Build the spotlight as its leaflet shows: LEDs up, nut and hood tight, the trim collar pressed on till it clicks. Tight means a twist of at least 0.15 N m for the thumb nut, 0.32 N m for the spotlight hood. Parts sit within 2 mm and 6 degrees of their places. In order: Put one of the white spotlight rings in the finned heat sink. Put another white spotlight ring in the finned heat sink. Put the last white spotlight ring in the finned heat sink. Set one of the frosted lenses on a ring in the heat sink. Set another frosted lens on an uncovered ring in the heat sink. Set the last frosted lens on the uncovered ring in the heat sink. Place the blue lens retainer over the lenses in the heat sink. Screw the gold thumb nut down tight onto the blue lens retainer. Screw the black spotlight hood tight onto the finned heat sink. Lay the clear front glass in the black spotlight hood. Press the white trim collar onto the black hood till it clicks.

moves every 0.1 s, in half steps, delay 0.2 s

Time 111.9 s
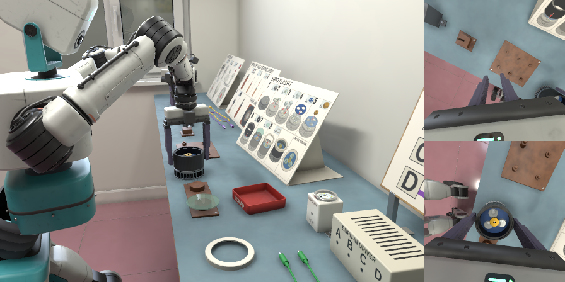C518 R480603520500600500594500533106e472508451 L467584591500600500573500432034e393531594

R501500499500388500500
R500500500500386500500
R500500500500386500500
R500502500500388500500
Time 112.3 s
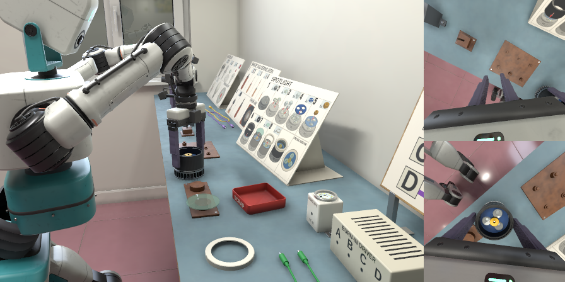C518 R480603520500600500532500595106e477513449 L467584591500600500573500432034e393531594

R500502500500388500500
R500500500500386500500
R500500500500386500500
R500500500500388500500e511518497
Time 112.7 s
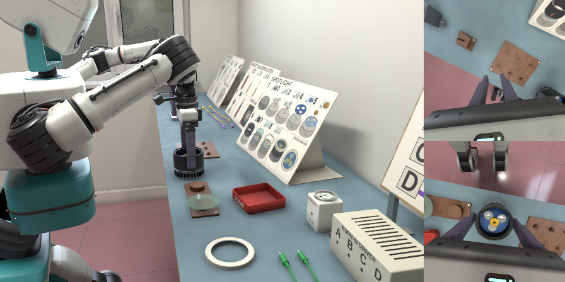C518 R480603520500600500448500585106e481518447 L467584591500600500573500432034e393531594

R500500500500388500500
R500500500500388500500
R500502500500388500500
R500500500500386500500
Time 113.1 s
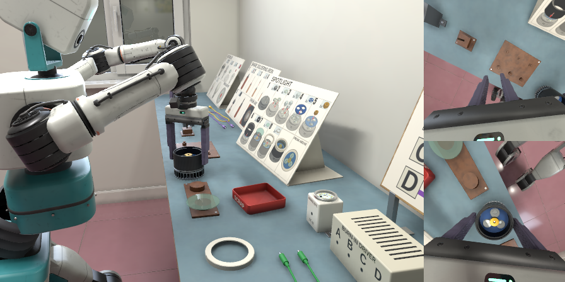C518 R480603520500600500403500526106e484523446 L467584591500600500573500432034e393530595

R500500500500386500500
R500500500500388500500e506514497
R500502500500388500500
R500500500499386501500
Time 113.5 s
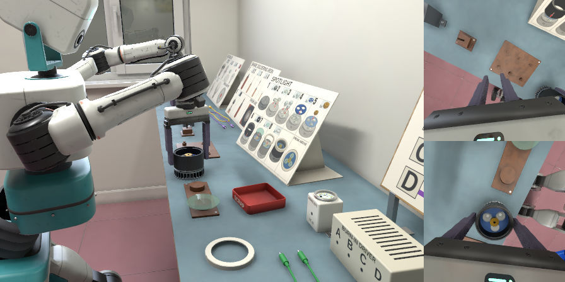C518 R480603520500600500418500443106e486527446 L467584591500600500573500432034e393531595

R500500500499386501500
R500500500500388500500
R500500500501388499500
R500500500500386500500e501506499
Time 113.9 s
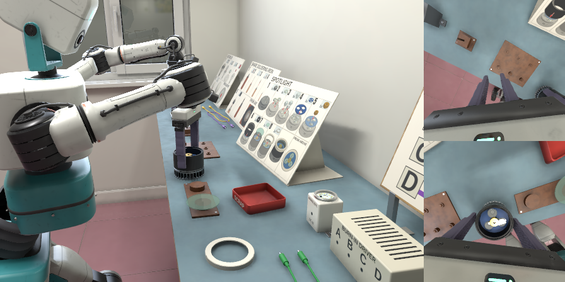C518 R480603520500600500491500400106e487531446 L467584591500600500573500432034e393531594

R500500500500386500500
R500500500500388500500
R500502500500388500500
R500500500500394500477
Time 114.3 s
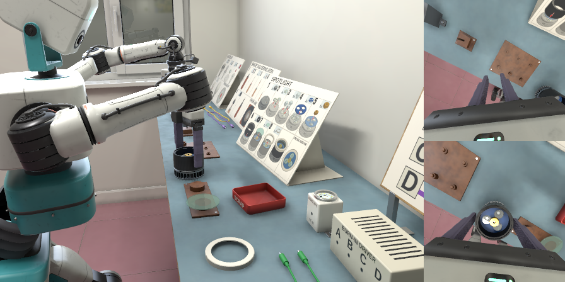C518 R480603520500600500571500429106e488533445 L467584591500600500573500432034e393531594

R500500500500436500500
R501500501500480500500
R500500500
hold
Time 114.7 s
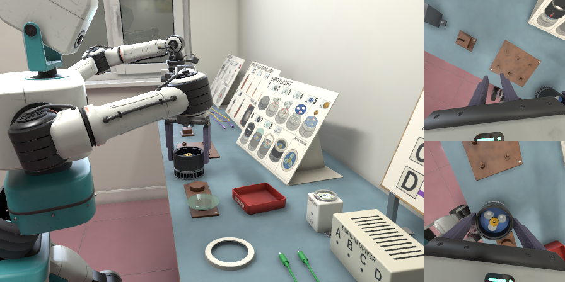C518 R480603520499600500596500473095e488535446 L467584591500600500573500432034e393531594

hold
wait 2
R500502500499548499500
R500506500499596499500
R500508500500610500500
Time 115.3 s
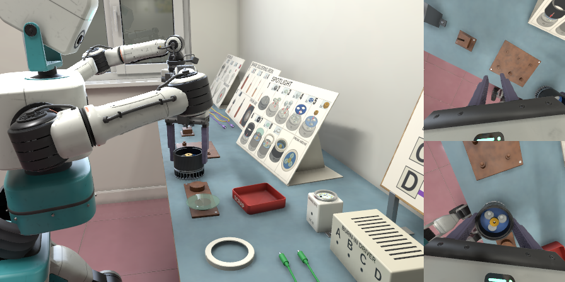C518 R480603520500600500586500449095e488535446 L467584591500600500573500432034e393531594

R500510500499612499500e496486501
R500510500499612499500
R500510500499612499500
R500510500499612501500
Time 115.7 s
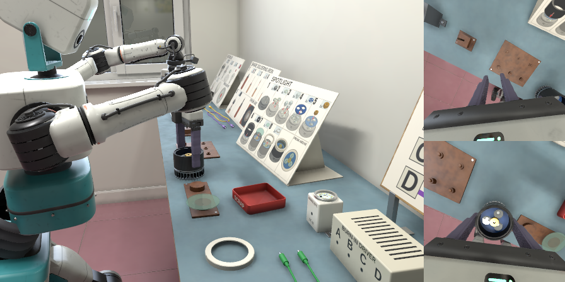C518 R480603520500600500528500404095e487532445 L467584591500600500573500432034e393530594

R500510500499612501500
R500510500499612501500
R500510500499612501500e493484504
R500510500499612501500
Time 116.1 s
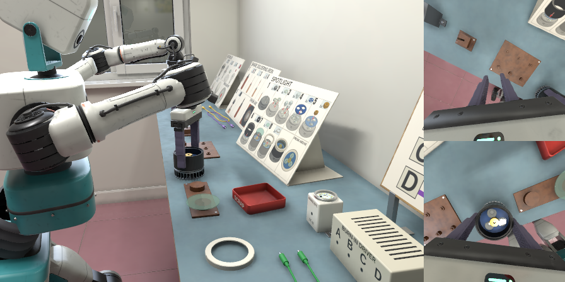C518 R480603520500600500436500423095e487529446 L467584591500600500573500432034e393531594

R500510500499612501500
R500510500499612501500
R500510500499612501500
R500510500499612501500
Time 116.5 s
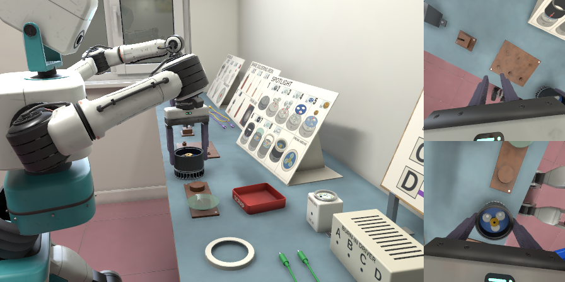C518 R480603520500600500401500487095e485525446 L467584591500600500573500432034e393531594

R500510500499612501500
R500510500500612500500e490480504
R500510500501614501500e489478505
R500510500501614501500
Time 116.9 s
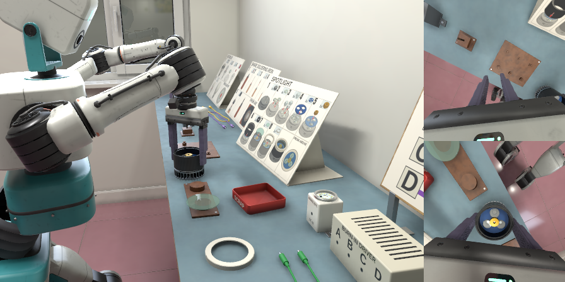C518 R480603520500600500426501567095e483521447 L467584591500600500573500432034e393530594

R500510500500612500500
R500510500500612500500
R500510500500612500500
R500510500500612500500
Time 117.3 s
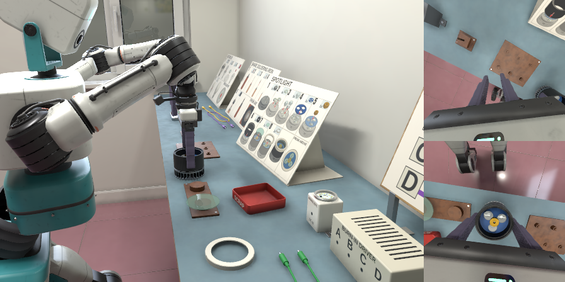C518 R480603520500600500514500599095e480516448 L467584591500600500573500432034e393531594

R500510500500612500500
R500510500500612500500
R500510500500604500500e477478511
R500504500500564500500e481482507
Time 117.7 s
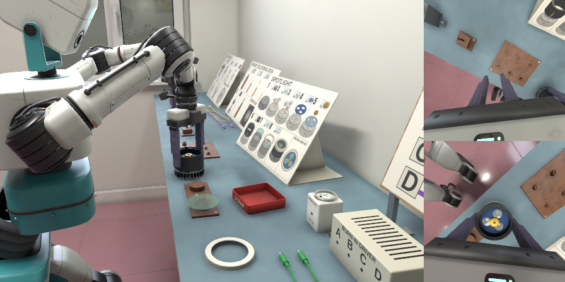C518 R480603520500600500578500562095e476512450 L467584591500600500573500432034e393531594

R500500500500522500511
L500500500
hold
hold
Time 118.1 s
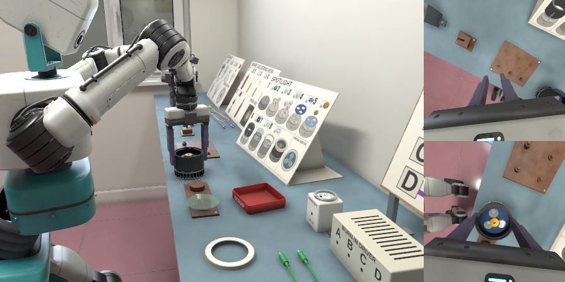C518 R480603520500600500593500537095e473509450 L467584591500600500573500432034e393531594

hold
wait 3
R500500500500452500500
R500500500500404500500
R501500501500388500500
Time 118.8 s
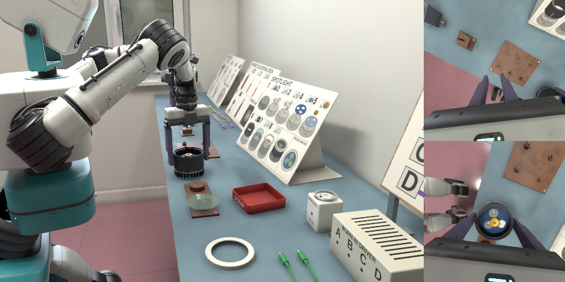C518 R480603520500600500591500542106e474510450 L467584591500600500573500432034e393531594

R500500500500388500500
R500500500500388500500
R500500500501388501500
R500500500501388501500
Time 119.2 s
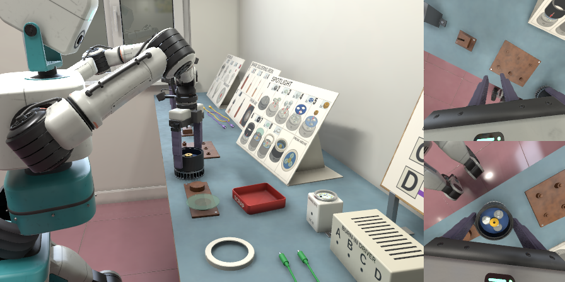C518 R480603520500600499528501596106e479516448 L467584591500600500573500432034e393531595

R501502499501386499500
R500502500501386499500
R500500500500388500500
R500500500500388500500e507514499
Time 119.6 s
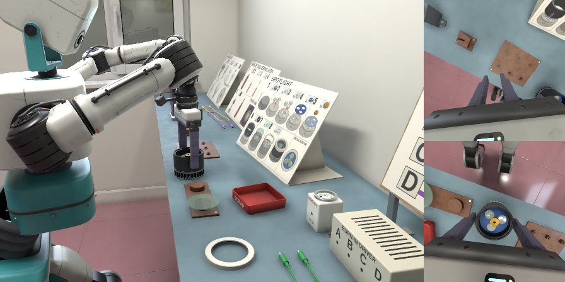C518 R480603520500600500444500583106e483521447 L467584591500600500573500432034e393531595

R500500500500388500500
R500500500500388500500
R500500500500388500500
R500500500500388500500
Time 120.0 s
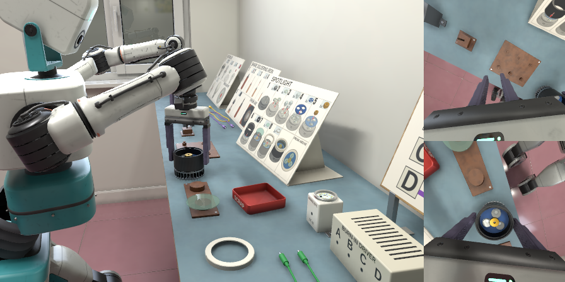C518 R480603520500600500401500511106e485525446 L467584591500600500573500432034e393531595

R500502500500388500500
R500500500500388500500
R500500500500388500500
R500500500500388500500
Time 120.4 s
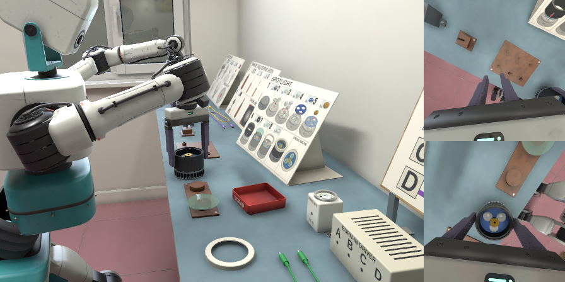C518 R480603520500600500435500424106e486529445 L467584591500600500573500432034e393531595

R500502500500388500500e501506501
R500500500500386500500
R500500500500386500500
R500500500500388500500
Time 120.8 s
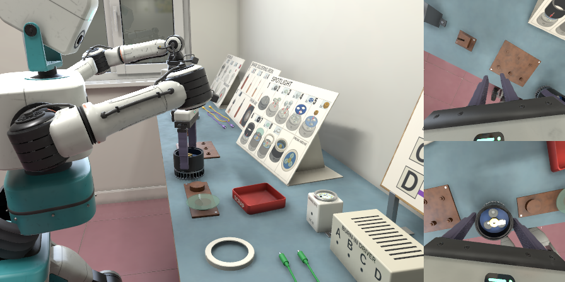C518 R480603520500600500505500400106e487532445 L467584591500600500573500432034e393531594

R500500500500388500500
R500500500499388499500
R500500500499396499477
R500500500500436500500
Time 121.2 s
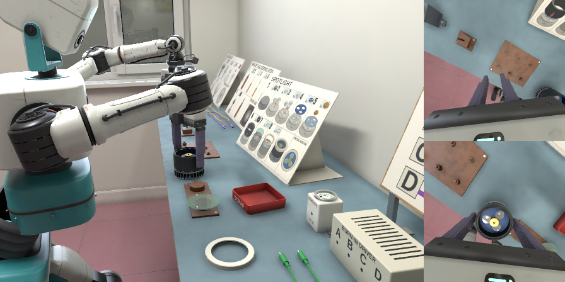C518 R480603520500600500580500440106e488535446 L467584591500600500573500432034e393531594

R500500500500478500500
hold
hold
hold
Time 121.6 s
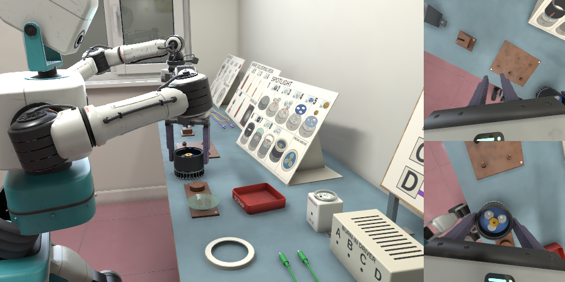C518 R480603520500600500597500475095e488536446 L467584591500600500573500432034e393531594

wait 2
R500504500500548500500
R500506500500596500500
R500508500500610500500
R500510500500612500500e497486500
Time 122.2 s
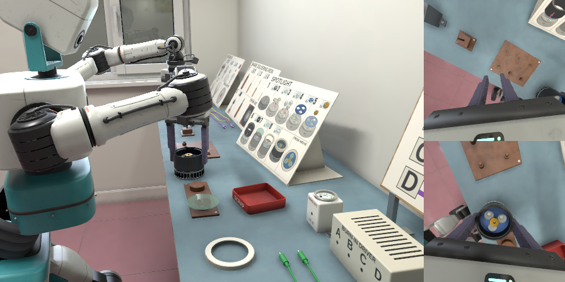C518 R480603520500600500588500452095e488535446 L467584591500600500573500432034e393531595

R500512500500612500500
R500512500500612500500
R500512500500612500500
R500512500500612500500
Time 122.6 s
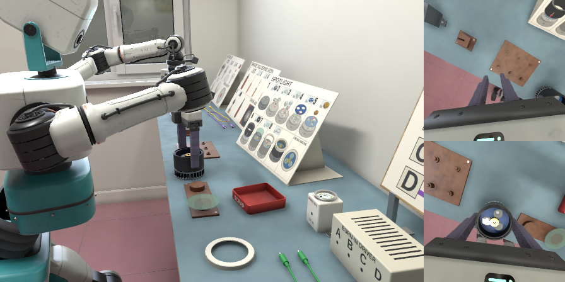C518 R480603520500600500511500401095e487532446 L467584591500600500573500432034e393531595

R500512500500612500500
R500512500500612500500
R500512500500612500500
R500512500500612500500e494484503
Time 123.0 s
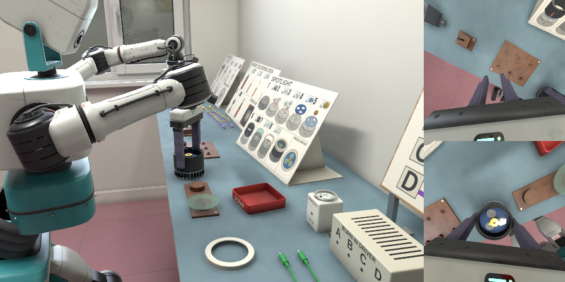C518 R480603520500600500440500420095e486529446 L467584591500600500573500432034e393531595

R500512500500612500500e493482504
R500512500500612500500e493484504
R500512500500612500500
R500512500500612500500
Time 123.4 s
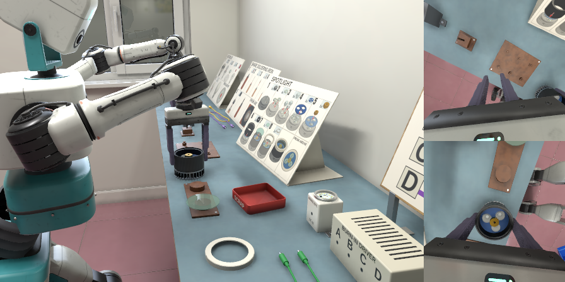C518 R480603520500600500400500493095e485525446 L467584591500600500573500432034e393530595

R500510500500610500500
R500510500500612500500
R500510500500612500500
R500510500500612500500
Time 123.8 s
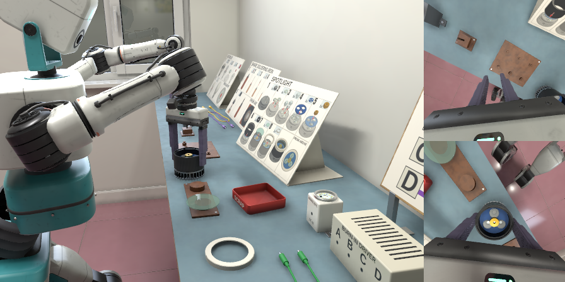C518 R480604520500600500429500570095e483521447 L467584591500600500573500432034e393530595

R500510500500612500500e484478507
R500510500500612500500e483476508
R500510500500612500500e483478508
R500510500500612500500
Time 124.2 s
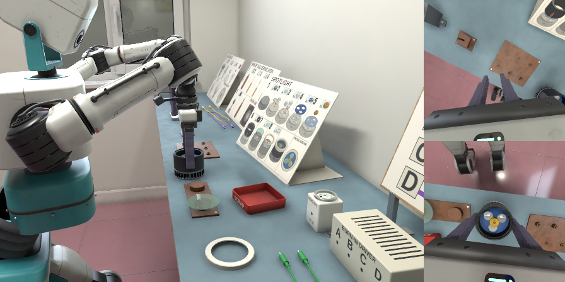C518 R480604520500600500506500600095e480516448 L467584591500600500573500432034e393531595

R500510500500612500500
R500510500500604500500
R500506500500564500500
R500500500500522500511
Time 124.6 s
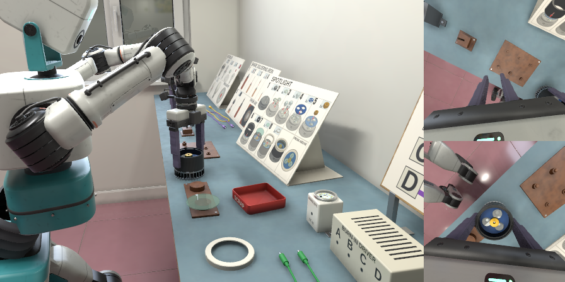C518 R480604520500600500579500561095e476512450 L467584591500600500573500432034e393531595

hold
hold
hold
hold
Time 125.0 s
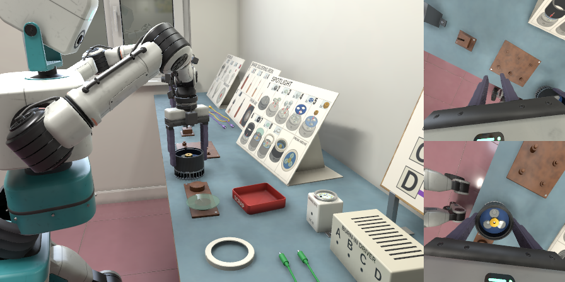C518 R480604520500600500589500546106e475511450 L467584591500600500573500432034e393531595

hold
R500500500500454500500
R500502500500408500500
R500502500500394500500
R500500500500392500500
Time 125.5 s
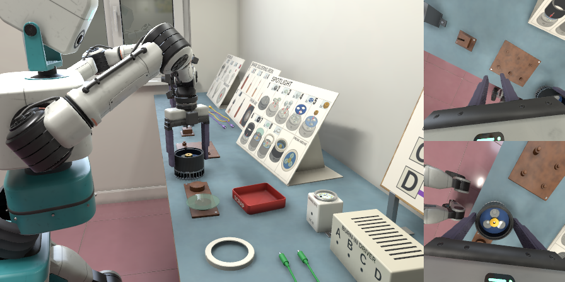C518 R480604520500600500575500566106e477513449 L467584591500600500573500432034e393531595

R500500500500392500500
R500502500500392500500
R500500500500392500500
R500500500500392500500
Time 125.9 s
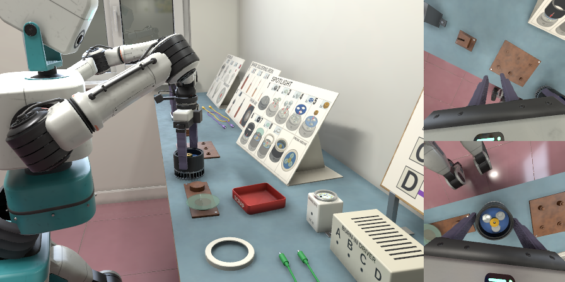C518 R480604520500600500502500600106e481518447 L467584591500600500573500432034e393531595

R500500500500394500500
R500500500500400500477e507514496
R500502500500438500500
hold
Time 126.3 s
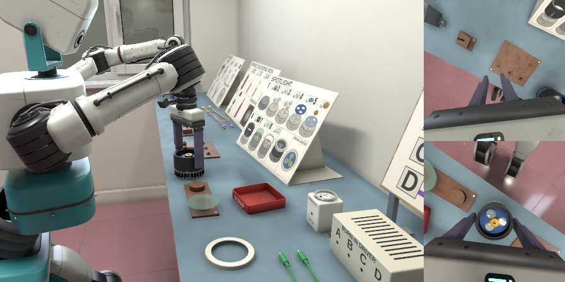C518 R480604520500600500428500570106e484523447 L467584591500600500573500432034e393531595

R500500500500498500500
hold
hold
R500504500501544501500
R500510500500588500500
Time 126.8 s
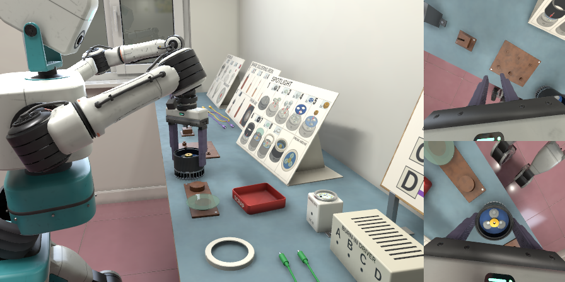C518 R480604520500600500417500555095e484523447 L467584591500600500573500432034e393531594

R500516500500604500500
R500520500500604500500
R500520500500604500500e489484505
R500520500500604500500e487482507
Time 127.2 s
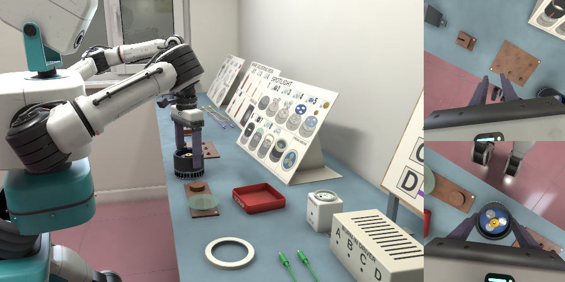C518 R480604520500600500465500594095e482520447 L467584590500600500573500432034e393531595

R500520500500604500500e487484507
R500520500500600500500
R500520500500584500500
R500520500500566500500
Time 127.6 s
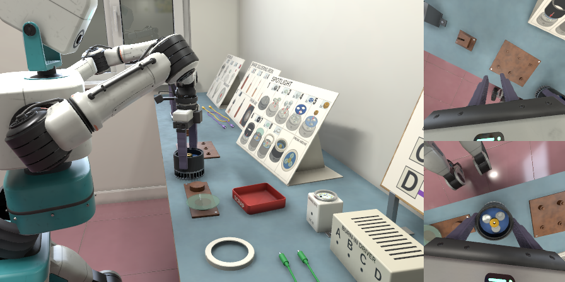C518 R480604520500600500550500587095e479515449 L467584590500600500573500432034e393531595

R500520500500558500500
R500520500500554500500
R500520500500536500500
hold
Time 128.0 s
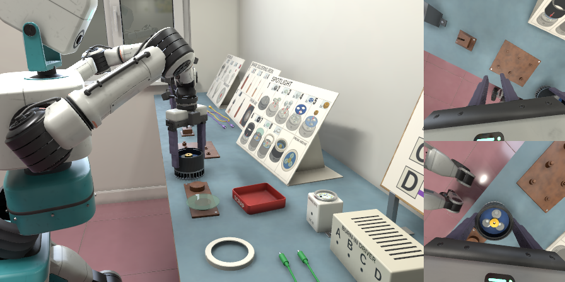C518 R480604520500600500582500557095e476513449 L467584591500600500573500432034e393531595

hold
R501502501500500500500
hold
hold
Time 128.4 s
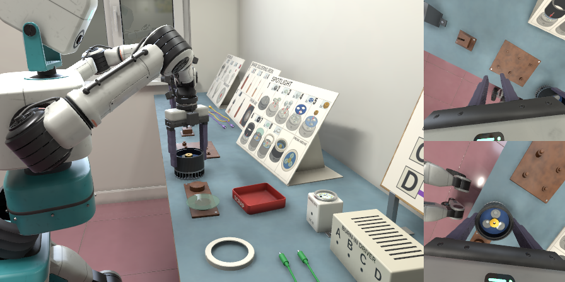C518 R480604520500600500584500554095e476512449 L467584591500600500573500432034e393531595

hold
R500500500
hold
hold
hold
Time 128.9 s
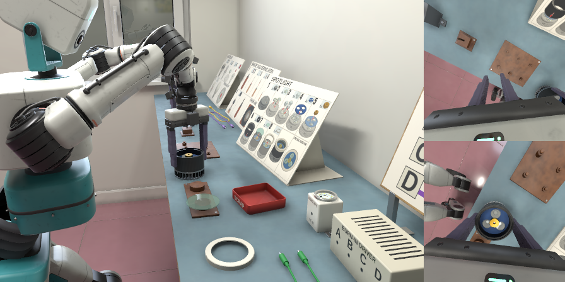C518 R480604520500600500584500554095e476512449 L467584591500600500573500432034e393531594

R500500500500500500511
hold
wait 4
R500498500500504500500
R499490499500506500495
